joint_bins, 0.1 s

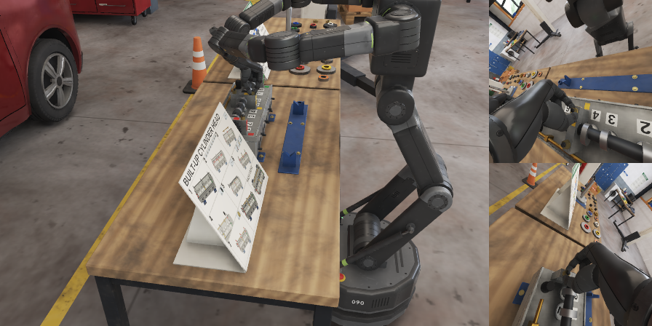R joints 90 9 -108 63 81 -107 152, 529 -142 186, 0 0 -100, -16 -99 0, 1, tips 16 35 124, 17 58 125, 6 45 63, -10 43 56, -22 41 51. L joints 83 19 -94 63 125 -85 -99, 461 51 187, -1 -1 -100, 76 65 -1, 1, tips 15 -35 124, 16 -58 126, 7 -45 63, -10 -43 56, -22 -42 51. Torso joints 389. Base. Camera 191 1529 860, 17 -82 -55, -98 -19 -1

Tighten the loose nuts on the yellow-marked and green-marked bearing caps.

128 128 128 129 128 129 128 0 128 126 129 127 130 129 128 128 128 128 128 128 128 128 128 128 128 128 129 128 129 129 1 128 130 129 127 126 129 128 128 128 128 128 128 128 128 128 128 128 128 128
